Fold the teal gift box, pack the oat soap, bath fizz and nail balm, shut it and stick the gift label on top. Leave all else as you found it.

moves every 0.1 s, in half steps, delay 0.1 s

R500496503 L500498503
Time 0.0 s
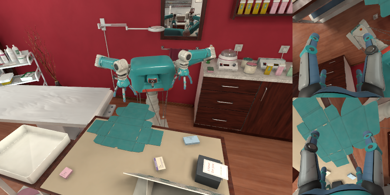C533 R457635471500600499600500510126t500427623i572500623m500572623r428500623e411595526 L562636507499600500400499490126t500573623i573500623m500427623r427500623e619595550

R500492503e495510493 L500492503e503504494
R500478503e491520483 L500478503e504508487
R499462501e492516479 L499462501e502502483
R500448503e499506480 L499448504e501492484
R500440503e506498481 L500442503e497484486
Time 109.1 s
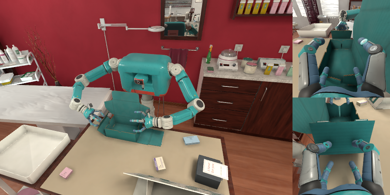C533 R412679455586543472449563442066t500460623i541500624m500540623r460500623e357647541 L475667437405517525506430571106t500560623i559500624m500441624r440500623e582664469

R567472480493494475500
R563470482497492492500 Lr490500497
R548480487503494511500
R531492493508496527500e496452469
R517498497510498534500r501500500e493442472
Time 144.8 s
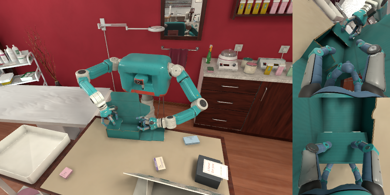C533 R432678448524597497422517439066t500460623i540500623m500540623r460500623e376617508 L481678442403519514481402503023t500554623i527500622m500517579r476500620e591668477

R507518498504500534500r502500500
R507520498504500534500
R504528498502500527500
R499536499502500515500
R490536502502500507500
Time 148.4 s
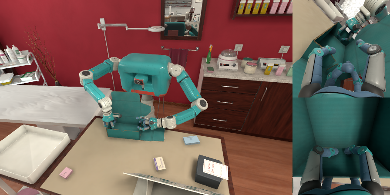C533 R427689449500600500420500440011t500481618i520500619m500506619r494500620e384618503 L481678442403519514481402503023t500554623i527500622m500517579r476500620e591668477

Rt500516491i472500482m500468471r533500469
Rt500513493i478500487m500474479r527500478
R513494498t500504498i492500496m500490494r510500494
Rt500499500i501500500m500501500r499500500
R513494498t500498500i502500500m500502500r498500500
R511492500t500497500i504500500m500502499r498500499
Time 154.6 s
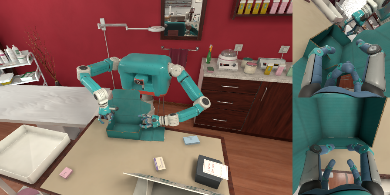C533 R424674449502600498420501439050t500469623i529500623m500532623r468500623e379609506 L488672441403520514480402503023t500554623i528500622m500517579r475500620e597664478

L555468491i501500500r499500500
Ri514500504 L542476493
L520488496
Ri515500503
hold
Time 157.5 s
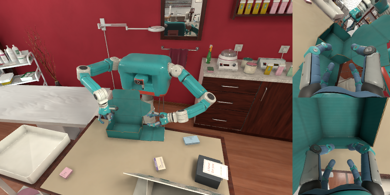C533 R424674449502600498420501439050t500469623i531500623m500532623r468500623e379609507 L502668439408535518469408523064t500540623i540500623m500462623r461500623e605653477

Ri522500504 L544500494453524468500
L544500494453524468500
L544502494453524468500
Ri522500503 L542508493456524468500
L535530494466520460500
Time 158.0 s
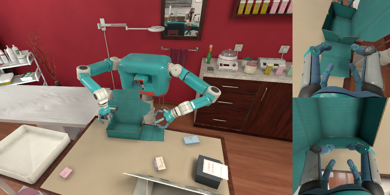C533 R424674449502600498420501439050t500469623i531500623m500532623r468500623e379609507 L514669438427567514457439566066t500540623i540500623m500461623r461500623e610640475

L525554496477512454500
L517562497486506457500
L511564497493502461500
Ri523500503 L506562497497500468500
L503558497496500475500
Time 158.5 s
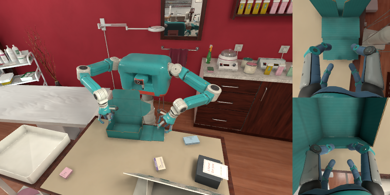C533 R424674449502600498420501439050t500469623i531500623m500532623r468500623e379609507 L520684437458591506446470579066t500540623i540500623m500461623r461500623e604638469

L499546499497500486500
L494534500
L497518500
Lr499500500
hold
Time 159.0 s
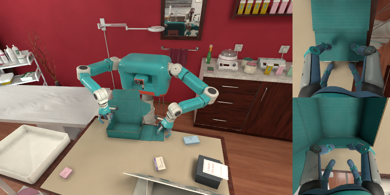C533 R424674449502600498420501439050t500469623i532500623m500532623r468500623e379609507 L520693437467594504444477579066t500540623i540500623m500461622r461500622e602641468

Lm500499501r498500501
L497508500
L492508500503500497500
L485506502501500496500
L479506502500500497500r498500501
L482504502503500503500m500499501
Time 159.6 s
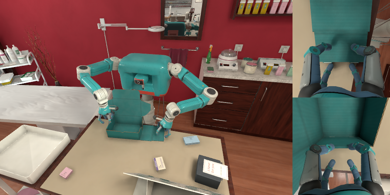C533 R424674449502600498420501440050t500469623i532500623m500532623r468500623e379609507 L519693437471596504442479579067t500540623i540500623m500460623r460500623e599641466

L489502503505500518500r499500501
L493500502504500534500
L496498502506502541500
L496498502507502542500m500501501r501500501
L496500502507500542500
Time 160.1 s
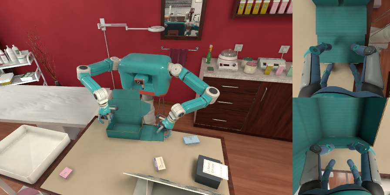C533 R424674449502600498420500440050t500469623i532500623m500532623r468500623e379609507 L520691437449586507449464578068t500540623i540500623m500458623r458500623e607643473

L496500502507500542500m500502501r502500501
L494496503506500541500m500503501
Ri522500502 L493492502506500541500r503500501
L490484502506500538500m500504500r503500500
L489474500506500535500r505500500
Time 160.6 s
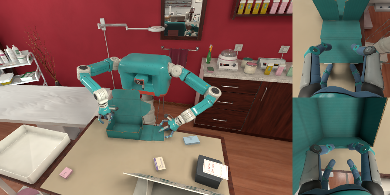C533 R424676449502600499420501440050t500468623i544500626m500532623r468500623e379609507 L520688437423563511465444576067t500540623i540500623m500460624r459500624e613649482

Ri509500501 L492470500506500532500
Ri487500499 L501468501504500531500m500500499r501500500
Ri482500498 L500470503503500530500m500499500
Ri486500498 L494472500504500528500r499500499
L489474500502500527500m500499500
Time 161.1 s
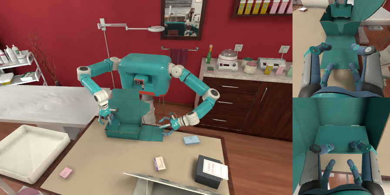C533 R424676449501600500420501440051t500468623i536500624m500532623r468500623e380610506 L519681437410542512480435573066t500540623i540500623m500461623r461500624e613656487

Rm500498499r501500500 L485474502502500524500
Rt500504499i491500498m500493498r506500499 L480476504502500521500
Rt500506499i490500497m500491498r508500498 L478480504502500518500
Ri490500497m500492498r508500498 L485488505500500511500
Ri494500498 L494494503
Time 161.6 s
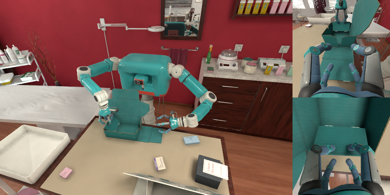C533 R424676449501600500420501440037t500473622i527500621m500523621r476500621e380610506 L514675437404525513492431572066t500540623i540500623m500460623r461500623e609662488

Ri497500500m500498500r502500500
Rt500500501i500500501m500501501r499500501
Rt500499500i502500501m500503501r497500501
Ri503500501m500503501r496500501
Rt500498500i503500501m500503501 L500498503
Ri503500501r497500501 L502496504
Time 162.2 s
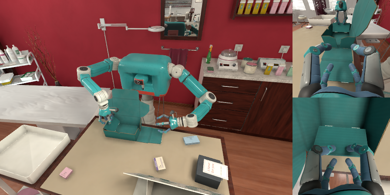C533 R424676449501600500420501440040t500472622i528500622m500525622r474500622e380610506 L514675437404525513492431572066t500540623i540500623m500460623r461500623e609662488

Rm500502501
hold
Rt500498500i501500500m500504500r497500500
Rt500498501i501500500
L506500500500500492500
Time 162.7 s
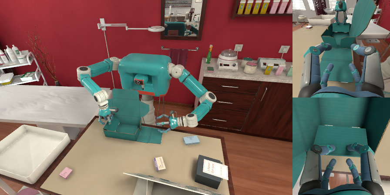C533 R424676449501600500420501440046t500470623i530500623m500529623r470500623e380610506 L514675438404525513492431572066t500540623i540500623m500460623r461500623e610662489

Rt500498501i502500501m500503501r498500501 L514504499498500476500
Ri503500500 L523504499496500466500
Rt500499500i503500500r499500500 L525504499494500462500
L525504499494500462500
Ri500500501 L524506498496500461500
